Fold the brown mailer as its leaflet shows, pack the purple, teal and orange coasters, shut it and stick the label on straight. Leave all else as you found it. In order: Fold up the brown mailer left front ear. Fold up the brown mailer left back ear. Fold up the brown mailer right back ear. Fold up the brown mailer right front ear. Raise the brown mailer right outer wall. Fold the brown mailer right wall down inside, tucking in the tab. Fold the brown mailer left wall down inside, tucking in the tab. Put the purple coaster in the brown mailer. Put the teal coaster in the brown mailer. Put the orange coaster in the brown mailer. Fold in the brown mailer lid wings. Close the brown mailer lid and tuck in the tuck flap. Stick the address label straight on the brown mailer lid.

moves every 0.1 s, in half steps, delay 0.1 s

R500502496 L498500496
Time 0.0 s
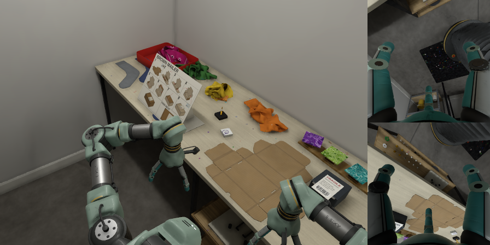C540 R576710357500600500431500572142t500418647i571541647m429541647e607650292 L494715423500600500569501428142t500582647i571459647m429459647e425676425

R498496496 L500494496
R498482496e500490510 L500482496e520484507
R498464496e500472510 L500462496e520464507
R498446498e500456510 L500446496e520448507
R498440496e498452510 L500438496e520444507
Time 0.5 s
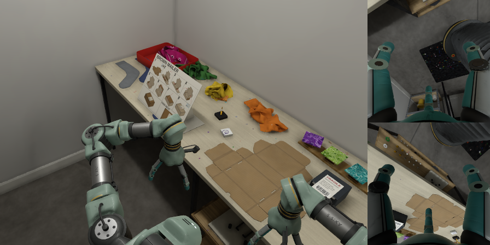C540 R576708357500600500431500572142t500418647i571541647m429541647e607648292 L494712423499600500569500428142t500582647i571459647m429459647e425673425

R498442496e498454510 L500442496e520448507
R498448496e498456510 L500446496e520450507
R498460498e502464512 L500458496e518458507
R498476498e502478514 L498474496e518470507
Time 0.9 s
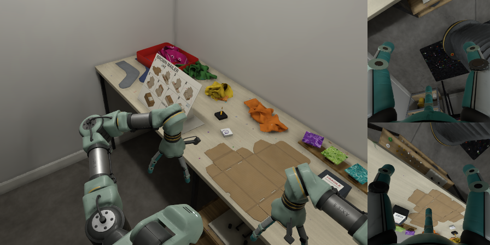C540 R576697356500600500431500572142t500418647i571541647m429541647e606638292 L494701423500600500569500428142t500582647i571459647m429459647e425663425

hold
hold
hold
hold
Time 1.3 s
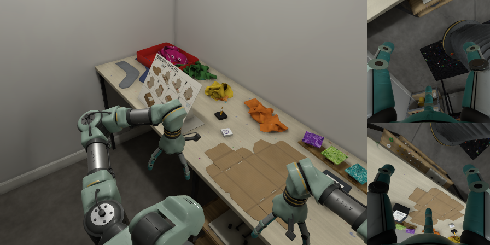C540 R576694357500600500431500572142t500418647i571541647m429541647e607634292 L493698423500600500569500428142t500582647i571459647m429459647e424660425

hold
hold
B502505499
B506514496
B512527492
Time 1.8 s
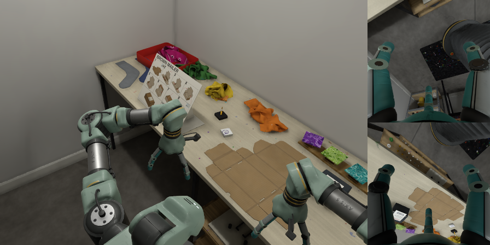C540 R576694357500600500431500572142t500418647i571541647m429541647e607634293 L493698423499600500569501428142t500582647i571459647m429459647e424660426

B517539488
L496506510 B522549485
B525556483
B527561482
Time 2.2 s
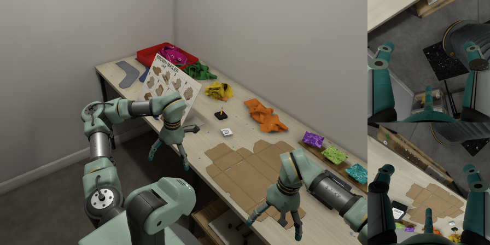C540 R574694365500600500433500574142t500418647i571541647m429541647e601634304 L493698434499600501567501426142t500582647i571459647m429459647e423660442

R498500494 B528563481
B528562481
B526559482
B523553484
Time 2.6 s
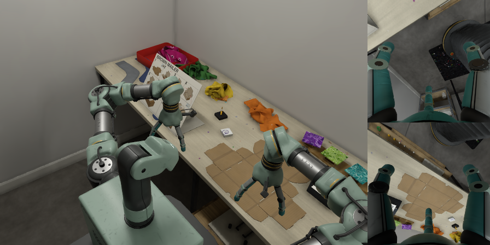C540 R568694389500600500437500578142t500418647i571541647m429541647e593634322 L491698462500600500563500422142t500582647i571459647m429459647e422660470

B519544487
B515532491
B509520494
hold
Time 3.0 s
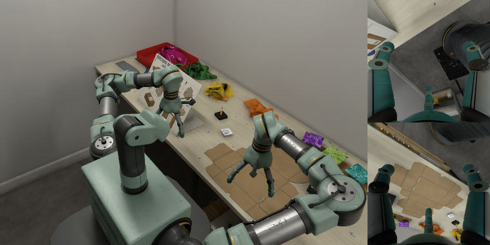C540 R565694404500600499440501580142t500418647i571541647m429541647e587634336 L490699480500600500560500420142t500582647i571459647m429459647e423659491

hold
hold
hold
hold
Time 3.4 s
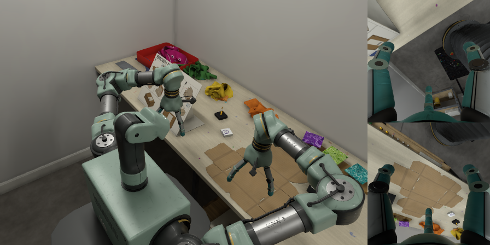C540 R565694406500600500440500580142t500418647i571541647m429541647e587634337 L491698482500600500560501420142t500582647i571459647m429459647e423659493

hold
hold
hold
hold
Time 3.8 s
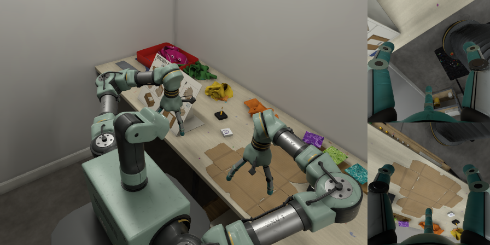C540 R564694407500600499440501580142t500418647i571541647m429541647e587634339 L491698483500600500560500420142t500582647i571459647m429459647e422660493

L498500494
R498502496
R498502498
hold
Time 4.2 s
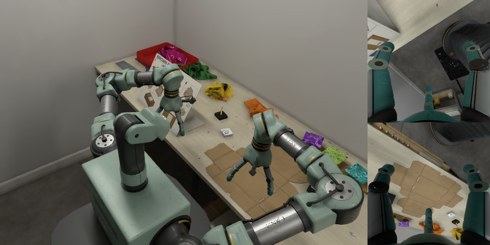C540 R565694406500600500440500580142t500418647i571541647m429541647e587634338 L491698482500600500560500420142t500582647i571459647m429459647e422660493

hold
hold
hold
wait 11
R507536516508500504500t500506500i495497500m505497500 L516504493498484500500t500494500i495503500m505503500
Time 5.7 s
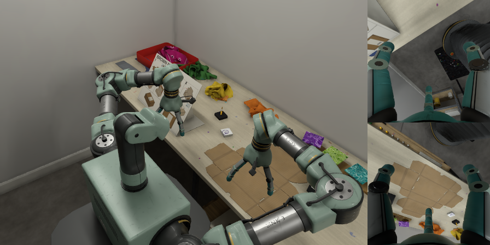C540 R565694406500600500440500580142t500418647i571541647m429541647e587634338 L491698482500600500560500420142t500582647i571459647m429459647e422660493

R517572539516500509500t500512500i490494500m510494500 L534510487498468500500t500488500i489506500m511506500
R524604553522500511500i490494500m510494500 L549514484496454500500t500488500i490506500m510506500
R526608557524500511500t500509499i491495499m509495499 L553516482496452500500t500491500i491505500m509505500
R524606557524502511500t500506500i491495500m509495500 L551514482496452498500t500494500i491506500m509506500
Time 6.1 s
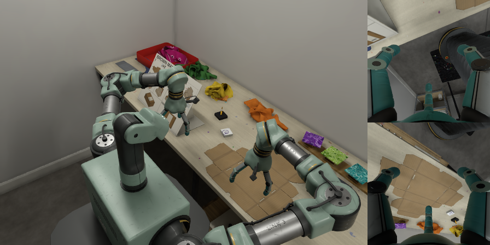C540 R568706413496600508440491580125t500430647i561535647m439535647e590643339 L496700481500600498574499433124t500570647i561465647m439465647e427661494

R522604557526502511500t500505500i490495500m510495500 L549514482496454498500t500495500i490506500m510506500
R522604557526500511500t500506500i490494500m510494500 L549512482496454498500t500495500i490506500m510506500
R524606555526500511500t500507500i490494500m510494500 L549514482496454498500t500494500i490505500m510505500
R526606557524500511500t500508500i490494500m510494500 L551514482496452498500t500493500i490505500m510505500
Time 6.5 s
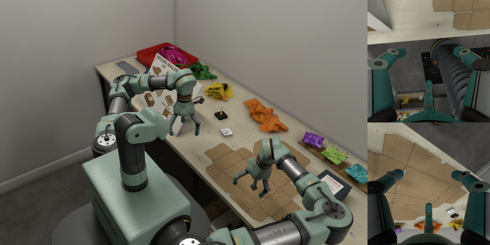C540 R572725425489597522442475577102t500437647i549529647m451529647e592660341 L505703478501600496590497456103t500563647i550472647m450472647e436664495

R522600553524502511500t500508500i490494500m510494500 L551516482496452500500t500492500i490506500m510506500
R515570537t500508500i490494496m510494496 L551514484494454500500t500491500i490506496m510506496
R505534516510500502500t500508500i490494492m510494492 L549514484496454500500t500491500i490506492m510506492
Rt500508500i489494488m511494488 L547512482496454498500t500491499i490506488m510506488
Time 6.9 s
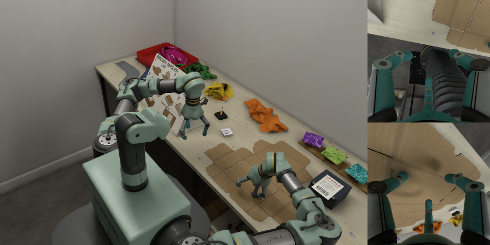C540 R576740434483593533444463574076t500448646i537521645m463521645e592677342 L515705476503600494599496484077t500553647i537478645m463478645e445668495

Rt500511496i490494489m510494489 L547514482496452498500t500491498i490506489m510506489
Rt500512493i497498494m504498494 L549514482496454498500t500488492i496502494m504502494e566534488
Rt500512490i497498497m503498497 L551516484496454498500t500488490i497502497m504502497e567536486
Rt500512489i498499499m502499499 L551514482496454498500t500487488i497502499m503502499e563524486
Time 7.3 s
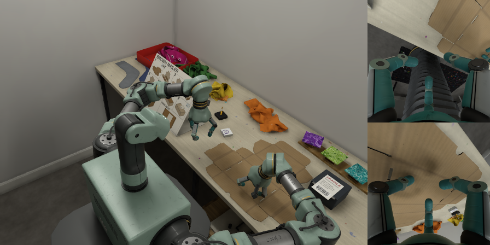C540 R576741434483593534444463574052t500461642i527516633m473516633e592678342 L523708473506600492599495513053t500540642i527484634m473484634e453672494

Rt500509496 L549514482496452498500t500490495i498501499m502501499e559514486
Rt500507499i489494494m511494494 L549514482496452498500i490506495m510506495
Rt500497501i499499500m501499500 L549514482496452500500t500503501i499500500m501500500
R498500496t500499498 L549514482494454500500t500501498
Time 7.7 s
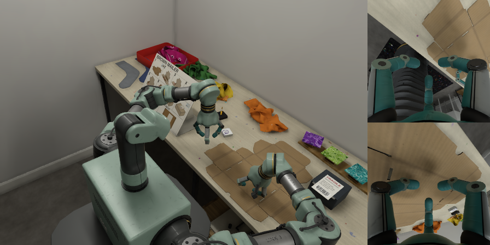C540 R576740434483592534444463574040t500471635i524514632m476514632e592678342 L531710471508599492593495537040t500529635i524486632m476486632e461675492

Rt500500497 L549514482496454498500t500500497m496498502e555514482
Rt500500499i499500500m501500500 L547514482496454498500t500499498i499501499m501501499
Rt500506498i490495495m510495495 L545514484496452498500t500494498i490506495m510506495
Rt500501499i501501500m499501500 L530514487494454500500t500501500i499501499m501501499
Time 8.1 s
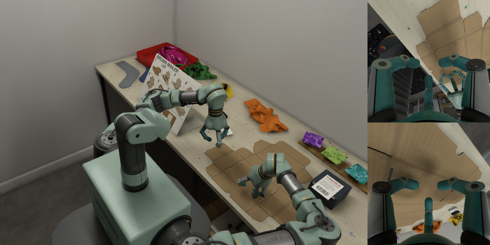C540 R576741434483592534444463574040t500470633i523513632m477513632e592678342 L541713468511599492576497565040t500530633i523487632m477487632e468678490

Rt500504498i498499499m502499499 L512518492494454502500t500499500i503498501m497498501e524512489
Rt500499501i506503503m494503503 L498518496492456504500m494496503
Rt500499501 L494518498492456504500i504498502
L494518498492456504500
